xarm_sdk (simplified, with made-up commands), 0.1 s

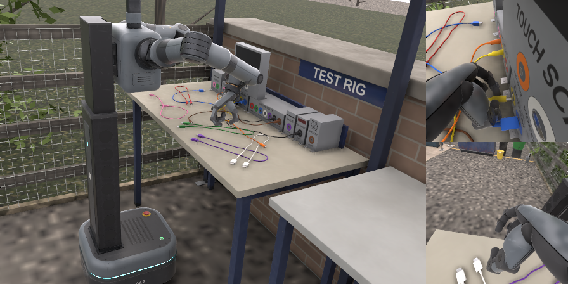R 279 -439 991, 4 -47 -88, -97 18 -14, 18, tips 17 22 108, 26 70 109, 6 44 75, -13 40 67. L 664 105 867, 48 -17 -86, 23 -93 30, 0, tips 14 -36 107, 25 -55 109, 6 -45 63, -14 -43 56. Base. Camera -474 -1673 1568, 45 79 -41, 88 -47 7
right.set_servo_cartesian([279.3, -438.5, 990.8, -171.0, -26.7, -104.8])
right.set_gripper_position(163)
right.move_thumb(17.1, 21.9, 107.5)
right.move_index(26.1, 70.2, 108.6)
right.move_middle(5.6, 43.5, 75.3)
right.move_ring(-13.1, 40.0, 66.7)
left.set_servo_cartesian([664.4, 105.3, 866.9, 160.6, -23.7, 21.7])
left.set_gripper_position(0)
left.move_thumb(13.7, -35.9, 107.0)
left.move_index(24.6, -55.0, 109.3)
left.move_middle(5.6, -45.1, 63.3)
left.move_ring(-13.6, -43.1, 56.1)
base.move(0.0, 0.0, 0.0)

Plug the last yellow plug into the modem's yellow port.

right.set_servo_cartesian([279.7, -438.7, 990.6, -171.1, -26.7, -104.8])
right.set_gripper_position(164)
right.move_thumb(17.1, 21.8, 108.3)
right.move_index(26.4, 70.2, 108.6)
right.move_middle(5.6, 43.5, 75.4)
right.move_ring(-13.0, 40.0, 66.6)
left.set_servo_cartesian([667.2, 104.3, 870.3, 160.6, -23.7, 22.0])
left.move_thumb(18.8, -45.7, 102.1)
left.move_index(23.7, -43.5, 101.9)
left.move_middle(5.6, -45.1, 63.2)
left.move_ring(-13.4, -42.6, 56.5)
